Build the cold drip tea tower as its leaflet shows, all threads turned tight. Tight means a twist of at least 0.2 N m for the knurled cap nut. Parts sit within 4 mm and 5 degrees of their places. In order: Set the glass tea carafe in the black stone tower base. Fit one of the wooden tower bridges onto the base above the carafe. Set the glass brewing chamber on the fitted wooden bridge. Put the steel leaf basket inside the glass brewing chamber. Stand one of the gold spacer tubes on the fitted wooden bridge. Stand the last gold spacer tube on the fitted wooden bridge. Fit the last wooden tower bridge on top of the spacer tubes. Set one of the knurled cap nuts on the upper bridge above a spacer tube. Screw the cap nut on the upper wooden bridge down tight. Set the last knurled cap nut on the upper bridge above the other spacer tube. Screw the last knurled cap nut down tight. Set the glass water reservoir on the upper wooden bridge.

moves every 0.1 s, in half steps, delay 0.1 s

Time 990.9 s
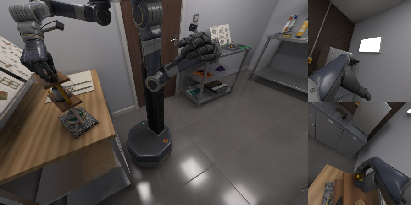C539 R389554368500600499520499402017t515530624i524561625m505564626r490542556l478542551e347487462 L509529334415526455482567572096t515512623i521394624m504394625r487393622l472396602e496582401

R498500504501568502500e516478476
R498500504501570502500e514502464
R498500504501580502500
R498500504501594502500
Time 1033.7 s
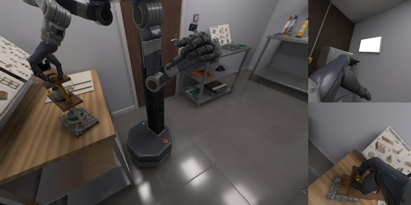C539 R389554368499600500422499438017t515527624i523558625m506560625r490540564l479539557e360482441 L509529334415526455482567572096t515512623i521394624m504394625r487393622l472396602e496582401

R500502504500522500500t503532488i497482493m499483492r500500497l501501497
R500502504500544500500r500500497e526506466
R500502504500574500500r500500497l500500498
R500502504502594499500t507532488i496484493m499482491r500500497l500500498e556520437
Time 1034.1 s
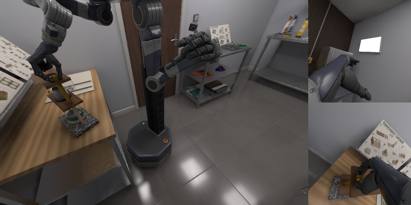C539 R389554368500600499406499467016t509527624i524555625m506560625r490540560l479540554e365484434 L509529334415526455482567572096t515512623i521394624m504394625r487393622l472396602e496582401

R501502506502580499500
R502502508500554500500t515532488i497488494m498480491r500501498l500501498
R503502510500528500500m497481492
hold
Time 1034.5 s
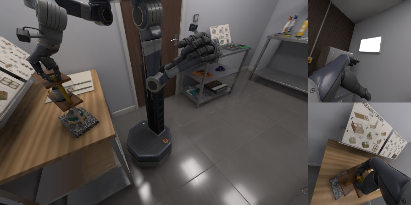C539 R389554367499600500400499508014t509528623i523553624m509562626r490541558l479541552e372487427 L509529333415526455482567572096t515512623i521394624m504394625r487393622l472396602e496582401

Rt514532487i498491496m496481491r499501499l500501499
R504502511502502499500
Rt511525492i498493497m500485494r500501499
Rt502508498i499496498m503494498r501500500
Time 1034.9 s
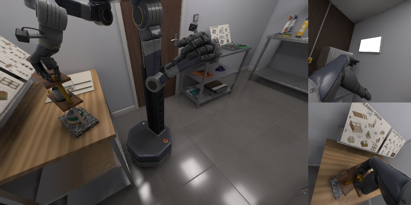C539 R389554368499600500400499509014t512529623i524555625m503561625r490542557l478542551e372487427 L509529334415526455482567572096t515512623i521394624m504394625r487393622l472396602e496582401

Rt498498500i499499499m503501500l500499501
R501502506t498497500i499500499m501502500r500499501
Rt498496500i499501499m501503500
Rt499496500i499502500m501504501
